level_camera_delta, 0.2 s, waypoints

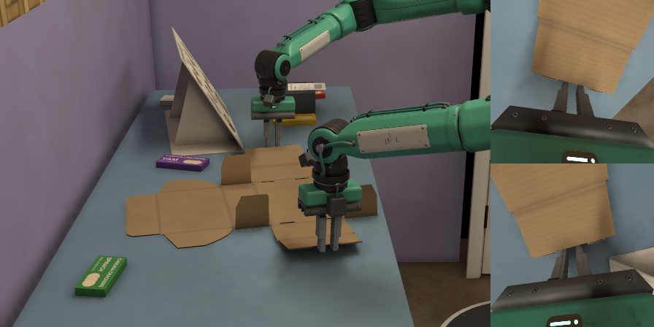R 46 691 1923, -3 100 1, -100 -3 -4, 15. L 133 692 1345, -4 100 -1, 97 4 25, 15. Base. Camera 727, -1 36 93, 100 4 0

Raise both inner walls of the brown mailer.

R501474489499492497501 L498473511502509497501 B500500500
